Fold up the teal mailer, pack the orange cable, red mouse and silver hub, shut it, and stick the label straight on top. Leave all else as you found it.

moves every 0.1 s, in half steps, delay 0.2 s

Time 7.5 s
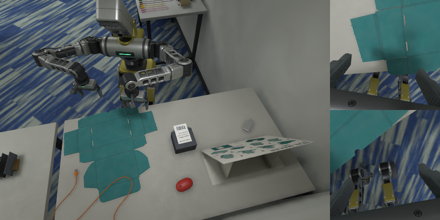C558 R390715409500600500401500511110e327671444 L461705381500600500401500510110e525661413

hold
R500494500 L500494500
R500482500e500482500 L500482500e500482500
R500466500e500464500 L500466500e500464500
R500454500e500454500 L500454500e500454500
R500448500e502454499 L500448500e498454501
R500452500e502458499 L500452500e498458501
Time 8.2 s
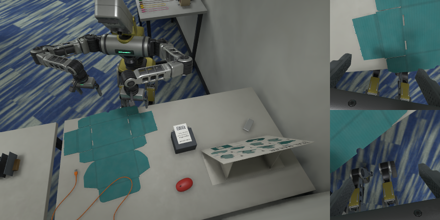C558 R390711409500600500401500511110e327667444 L461700381500600500401500510110e525657413

R500460500e500462500 L500460500e500462500
R500464500e500462500 L500464500e500462500
R500464500e500462500 L500464500e500462500
R500472500e498466501 L500472500e502466499
Re498480501 Le503480498
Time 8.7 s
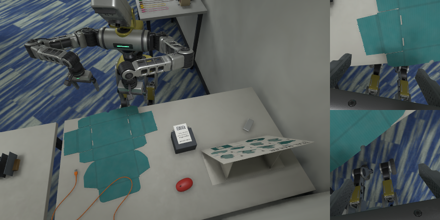C558 R390697409500600500401500511110e327656444 L461687381500600500401500510110e524645414

hold
hold
R500498500 L500498500
hold
B500500501
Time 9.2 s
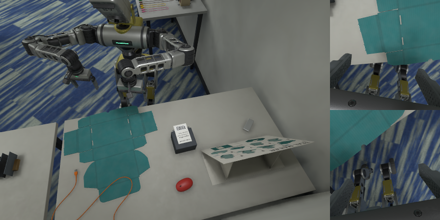C558 R389695409500600500401500511110e327651444 L461685381500600500401500510110e525641413

B504500509
B510500525
B517501542
R502500496 L503502498 B522501556
R503500498 B525501564
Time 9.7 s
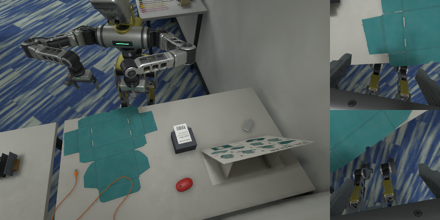C558 R393695404500600500400500506110e329651438 L466685380500600500400500506110e527641414

B526501566
B525502563
B521502554
B516501541
B509500525
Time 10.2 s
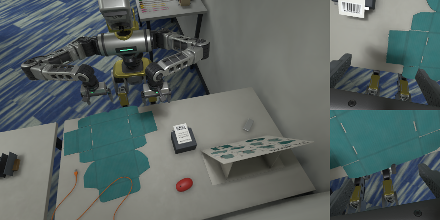C558 R417695382500600500402500482110e345651401 L493685375500600500402500482110e544641423

hold
R497500502 L497498499
hold
hold
hold
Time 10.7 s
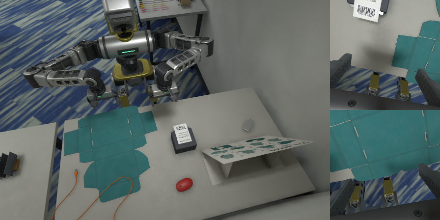C558 R423695378500600500403500476110e353651389 L500685376500600500403500476110e549641427

hold
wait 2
R504502502502498499500
R512506507504494495500
R523510514507488488500
R535514520509484485500
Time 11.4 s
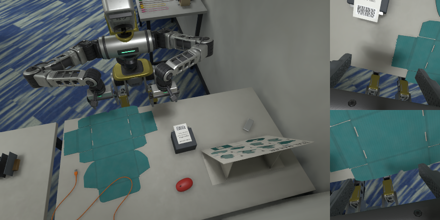C558 R423695378500600500403500476110e353651389 L500685375500600500403500476110e549641427

R543516527511480481500
R552516533514474474500e506518494
R562516541515472469500e506518494
R569512548518470462500e507528493
R575506554519470456500e507534493
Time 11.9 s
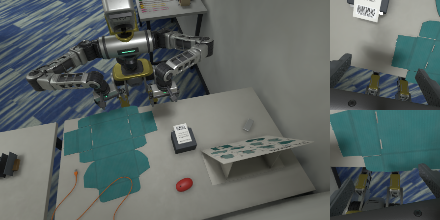C558 R433699384515598511410518461110e354655387 L500685375500600500403500476110e549641427

R580496558523476451500e512540492
R584480560528486448500e508544495
R583456558538500444500e500548500
R575426546558520446500e493552507
R562398522580542455500
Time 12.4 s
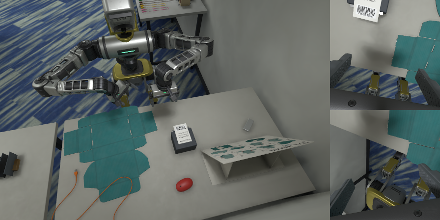C558 R454699399548580537437560451110e357665385 L500685375500600500403500476110e549641427

R544380491600554466500
R524372460613554477500
R506374432622550483500
R490382407631546485500
R471396385636540481500
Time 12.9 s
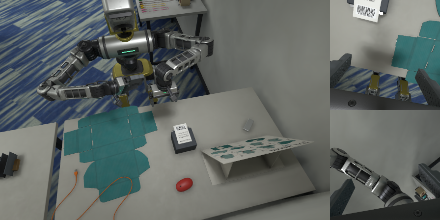C558 R469672402586519548463587532110e353677389 L500685375500600500403500476110e549641427

R454416366639536479500
R440442346644532476500
R433476327647530469500
R436516313640534466500
R444552307626538466500
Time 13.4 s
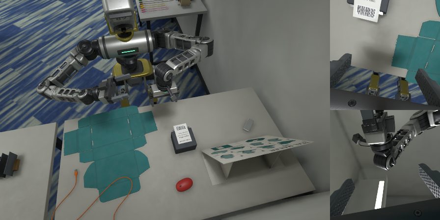C558 R460647370595468500497493600110e345684397 L500685375500600500403500476110e549641427

R456580314611542466500e540546488
R463600329600544464500e554542480
R464604349593546459500e561540477
R467606376589546454500e565538479
R471606404588544448500e566534481
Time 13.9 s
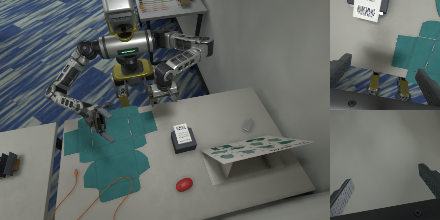C558 R447662321572479434504406535110e351695397 L500685375500600500403500476110e549641427

R480606432586542442500e564528485
R489606457583540441500e561524487
R498604478580538443500e560520490
R508600497573536448500e555518493
R515590512568534454500e551512493
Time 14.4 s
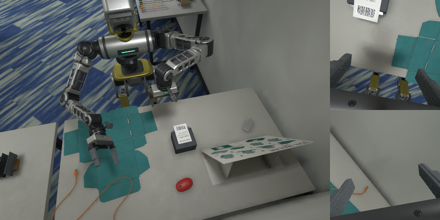C558 R441690297540520410457418463110e368703392 L500685375500600500403500476110e549641427

R519582521563530461500e547510496
R521572525556526469500e541508497
R521562529547524474500e535508499
R520550530539520479500e529506500
R517538527533516485500e522502500
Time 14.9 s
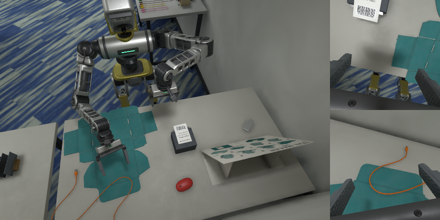C558 R445715300530559425419474447110e381707391 L500685375500600500403500476110e549641427

R511528521525512491500
R510518515516508495500
R505510508508504497500
hold
hold
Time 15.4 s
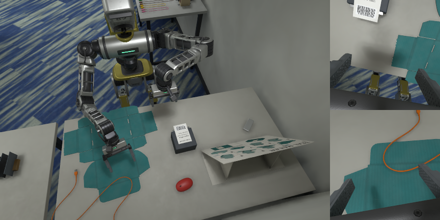C558 R449724307529574439411499455110e387708391 L500685375500600500403500476110e549641427

hold
L496502500499498503500
L488504500500496507500
L478506502500492512500
L468508502501490516500e502504499
L457508504502486522500e503504501
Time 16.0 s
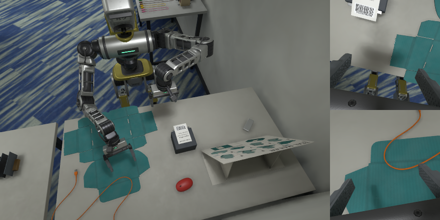C558 R449725307529574440410500456110e387708391 L499685375498600500403498475110e549641427

L447508506506480527500e504512500
L439508509507476533500e504514500
L430502510511472538500e504512500
L423496510516466542500e507516500
L418488510520462546500e508518502
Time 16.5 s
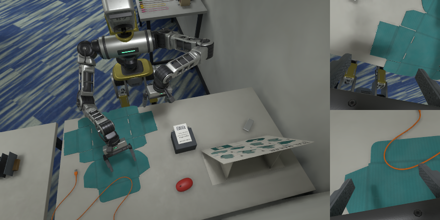C558 R449725307529574440410500456110e387708391 L486687377475597501411478460110e550643427

L417480511525458550500e509518503
L416470509532454553500e508520502
L418460506541450557500e511528502
L423450500550446558500e512528504
L432442491558444560500e509524503
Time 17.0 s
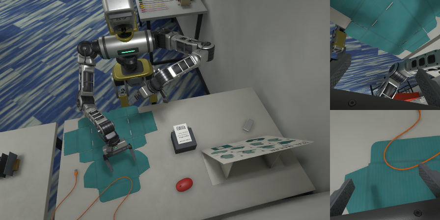C558 R449725307529574440410500456110e387708391 L464683379435576503448459425110e552648427

L444436484566444562500
L460436471574444562500
L477438460582444564500
L492446451587444565500
L508458442593446566500
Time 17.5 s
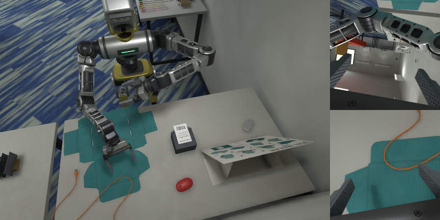C558 R449725307529574440410500456110e387708391 L448667376405531490511501401110e554655428

L520470435593448566500
L529484431593448566500
L531496434592450564500
L533508441588454562500
L532520446582454561500e490516488
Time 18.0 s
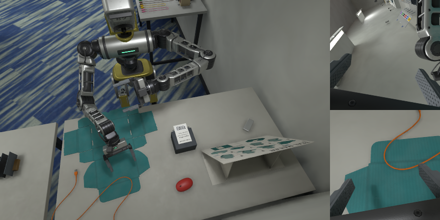C558 R449725307529574440410500456110e387708391 L450657360413497451524585452110e556662429

L536536453581454559500e490514488
L540554462584452560500e487516487
L545574471586450559500e487516487
L550592485585446557500e489520490
L550608501585442554500e489522490
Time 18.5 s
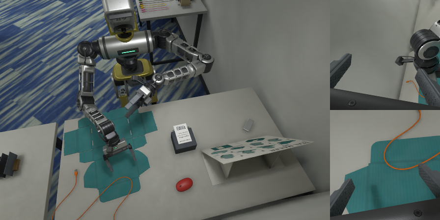C558 R449725307529574440410500456110e387708391 L460665346442508419471591529110e554666427

L548610519583442551500e487520492
L544612536579440544500e491522494
L540602548573440536500e491520494
L536594560568444528500e492520495
L534584566564446521500e492516495
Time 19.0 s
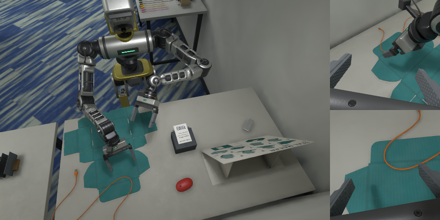C558 R449725307529574440410500456110e387708391 L473693349473553420415527546110e551672425

L530570571556450514500
L525558572550454508500
L523546569544460505500
L521536562539464501500
L518526557532470498500
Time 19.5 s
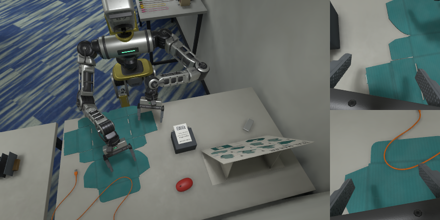C558 R449725307529574440410500456110e387708391 L481714367493587452400494504110e549677424

L515518550527474497500
L513514542522480498500
L510510530517486496500
L506506520511490498500
L502502511506494498500
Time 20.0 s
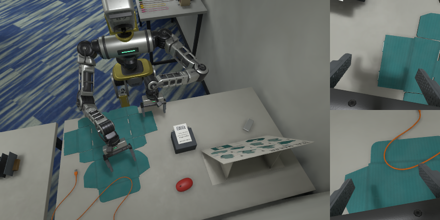C558 R449725307529574440410500456110e387708391 L485721382503598478403497475110e548679424

hold
hold
R509522477500500500471 L470520484500502500485
R519546456499500498460 L439540468500502500470
R524556449502500499460 L425548461
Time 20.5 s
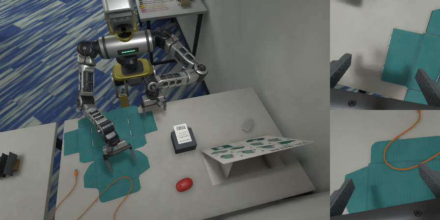C558 R449725307529574440410500456110e387708391 L486722384505599484405500470110e548679423

R524554449500500500460 L427546461497500499485
R523550454499500498474 L428546463
R518548462 L434548464498500501497
R510536479 L452552474
R505522492500500500474 L472556487
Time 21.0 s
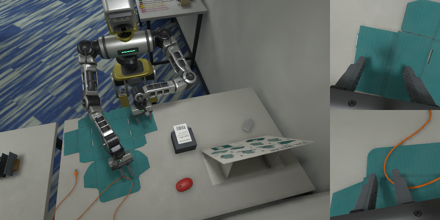C558 R455738295530574440410501456026e399703388 L468733375506598483404500471065e531685413

R500510500 L487552494
L496542498
L500528500
hold
hold
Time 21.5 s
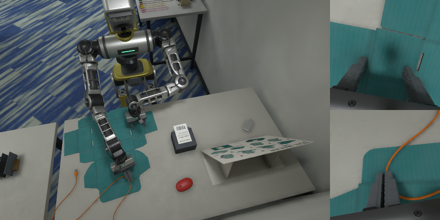C558 R456743292530574440410501456002e403700387 L461744371505598482404500471062e522691412

hold
R491464501
R481424503
R471406500500502500500
R463410495497502499500
R453412490497504499500
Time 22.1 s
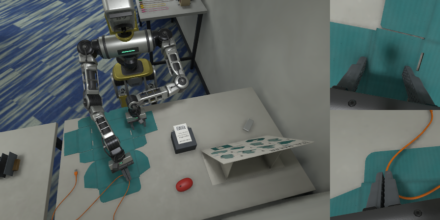C558 R454735293530574440410501456002e400701387 L461744371505598482404500471062e522691412

R443416485497506499500 L506528501
R436418479497506499500 L529528508501502502500
R431424478496506498500 L556528516
R428432477496508498500 L579530523502502499500
R424444478497510499500 L586530526
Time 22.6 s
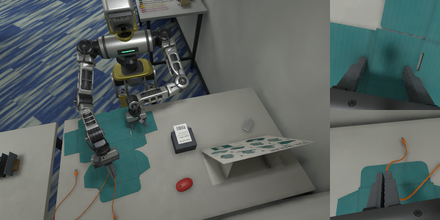C558 R440711291528572437408500460002e390695384 L461744371504598482404499472061e524691413

R415456479497510499500 L583530525503502501500e572500541
R408468479496512498500 L583530525
R403482479497512499500 L584530527
R403492482497510499500 L584530527503500501500
R411506491499506503500e450496511 L582530528
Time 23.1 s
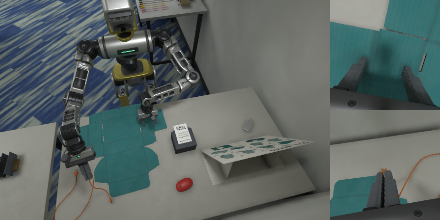C558 R417696286523569432405501468002e380690382 L479744377505598481403500474061e540689421

R422518501503500505500 L577526527504502500500
R439532513508494505500 L552504521
R451544527513488506500 L519482519503500501493
R464556540517480508500 L478468521
R472562552520476509500 L447468532500498500489
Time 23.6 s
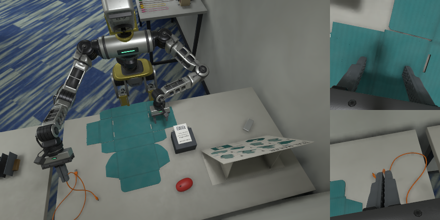C558 R395698285520571432404499470002e368690385 L495744382505598483403500476062e553688431

R477568556523472509500 L426484543e466502465
R479570556523470509500 L416494550500500500489
R484570556521472510500 L411496553
R484568553520472513500 L410498556500500500489
R488564551519470514500 L409498554
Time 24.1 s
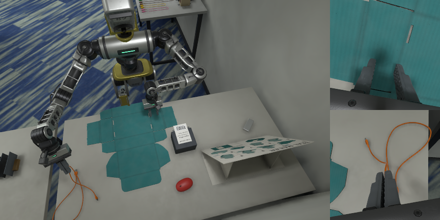C558 R387715298527583452414499449002e359694391 L481739391505598483403500475032e547688425

R488562548518470512500 L409498554500498500490e420510457
R491560544516470514500 L409498554e415488453
R492558543514470515500 L411498553501500502489e408478457
R493556538513474513500 L411498553e404472462
R495550529511478510500 L417498549e403482475
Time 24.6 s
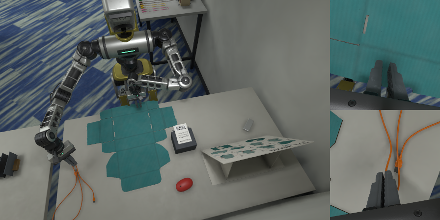C558 R383732311527593474431500427002e356697395 L456738406505598482403500474011e525691413

R498538518506486506500 L449498531
R500522507502494503528
R501508502 L501502502
L500502500500500500500
R499500498500500500500
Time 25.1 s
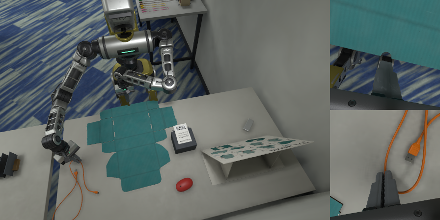C558 R382744318522596486444501417008e356700396 L440737416505598483403500474000e507687407

hold
hold
hold
hold
hold
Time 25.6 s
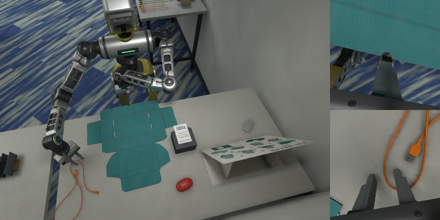C558 R382744318522597486445501417030e356700396 L440737416505598483403500474000e507687407

hold
R508466509500502500503
R520436520501506502512
R535440532501514502500
R553464542503520501510
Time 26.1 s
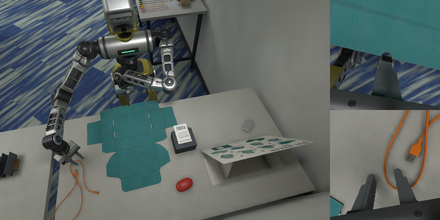C558 R383742319522596486444501417033e356699396 L440737416505598483403500474000e507688407

R570486550503526501500
R580498553504530502509
R583504558504532502500
R583504558504534502509
R583504558506534501500
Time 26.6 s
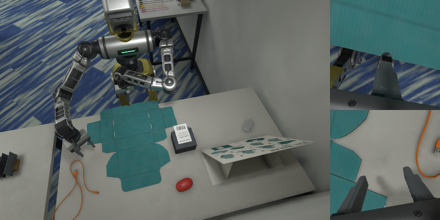C558 R398732330517597483429501430061e355703399 L440737416505598483403500474000e507688407

R585504557506534501510e530510490
R585504557504534502500e521490481
R583502558504532502509e524482475
R583506558503532501500e531482470
R582510557503528501500e538484471
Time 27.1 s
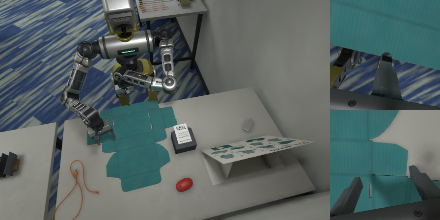C558 R421733346509598482410500456080e363707397 L440737416505598483403500474000e507687407

R581522555503520501500e548502483
R576534551502512499500e554520496
R559542540 L500500500
R538542525
R519542511
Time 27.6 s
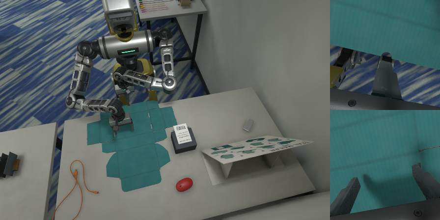C558 R443738362504598482403500476089e375706392 L440737416505598483403500474000e507688407

R503538501 L503502501
R484528486 L509516499500504500500
R469528475503500501500 L517528496502506499500
R468530473 L512520497
R476530482
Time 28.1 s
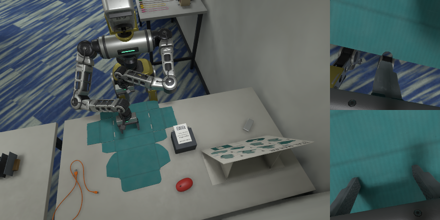C558 R448744365505598482403500476089e378709393 L441738416504598482403500475000e508688408

hold
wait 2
R487528492
L498502494
L497502492
hold
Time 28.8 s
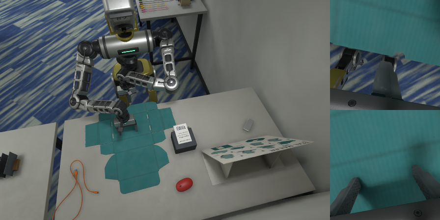C558 R445744362505598483403500476089e376709393 L442741416504598483403500477000e510689408

hold
hold
R491530497 L504530495
R493532500 L507554496
L506542491
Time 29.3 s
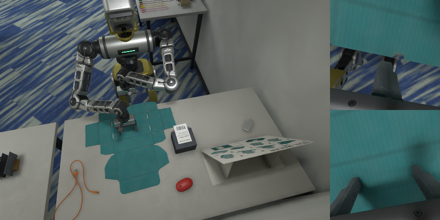C558 R445744362505598483403500476089e376709393 L442742416504598483403500477000e510689408

L504514488
L503502486
L502496484
L502482484498498501500
L504468481496498500500
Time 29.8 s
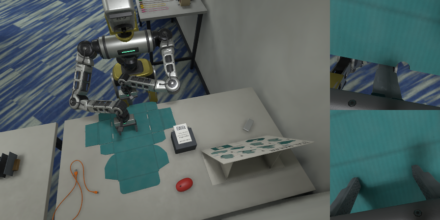C558 R445744362505598482403500476089e376709393 L443749414504598483403500477000e512692410

L507456474493500500500e508468490
R494532502 L511450469492500503500e515460490
L523448461493498507500e539466498
L536452456493498512500
L546462449492498513500
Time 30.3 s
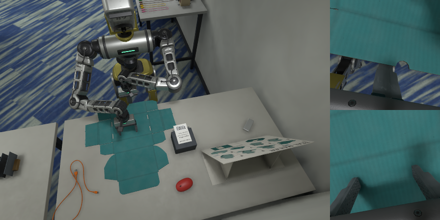C558 R445744362505598481403500477089e376709393 L445739411502598480403497477000e514687408

L549472447493500514500
L552480445493500514500
L553488446493498514500
L552500445494498513500
L547516443495498510500
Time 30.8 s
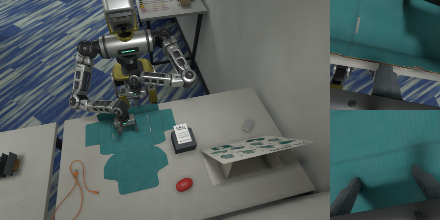C558 R445744362505598481403500477088e376709393 L457730399490596475404484477000e532682413

L537532443494500506500
L526544448
L515548461498498501500
L513546472e500512504
L513546475
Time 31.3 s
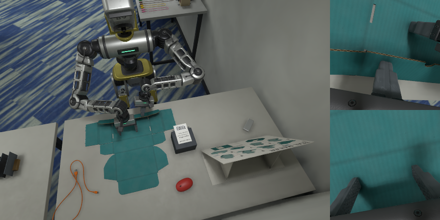C558 R445744362505598481403500477088e376709393 L465735388482594471406476478000e545684422

L511546481
L511548481
L511550483
L511546483504498495500
hold
